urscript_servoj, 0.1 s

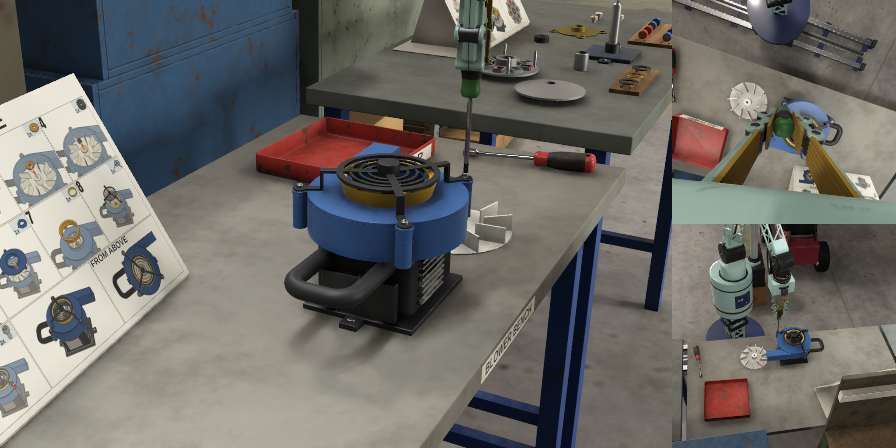R joints 8 16 117 0 47 -169, 618 -81 316, 0 0 -100, 33 94 0, 30. Torso joints 104. Base. Camera 817 1106 603, -3 -92 -40, -100 3 0
servoj([0.1375, 0.2765, 2.0504, 0.0027, 0.8145, -2.9466])
rq_move(211)
set_torso([0.104])
set_base([0.000, 0.000, 0.0000])

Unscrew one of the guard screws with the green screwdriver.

servoj([0.1384, 0.2740, 2.0505, 0.0043, 0.8164, -2.9457])
rq_move(255)
